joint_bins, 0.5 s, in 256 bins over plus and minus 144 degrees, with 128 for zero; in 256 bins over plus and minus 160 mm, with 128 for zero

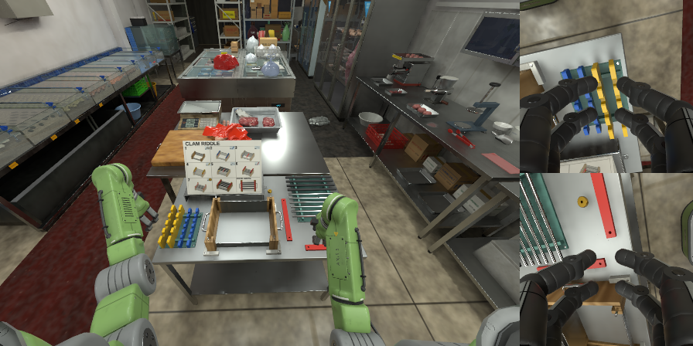R joints 4 -25 60 84 131 130 -39, 484 -232 218, 27 -7 -96, -94 21 -28, 17, tips 18 -17 146, 18 17 146, -18 17 146, -18 -17 146. L joints 27 19 41 53 120 147 -10, 534 440 226, 0 0 -100, 23 97 0, 18, tips 18 17 147, 18 -17 146, -18 -17 147, -18 17 147. Torso joints 831. Base. Head -1 42. Camera 110 8 876, 74 -2 -67, -2 -100 1

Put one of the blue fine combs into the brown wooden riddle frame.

127 128 128 128 127 128 128 35 128 128 128 128 128 128 128 128 128 128 128 128 129 128 128 128 128 128 128 36 128 128 128 128 128 128 128 128 128 128 128 128 128 195 51 133 128 128
